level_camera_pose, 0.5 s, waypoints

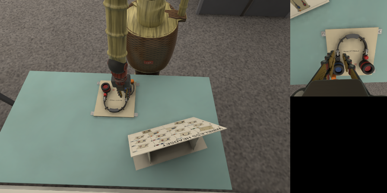R -108 787 423, 0 100 0, -100 0 3, 29. Base. Camera 887, 2 88 47, 100 -2 0
R473697356500600500400500503029 B500500500

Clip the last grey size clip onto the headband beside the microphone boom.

R458678360500600500400500503070
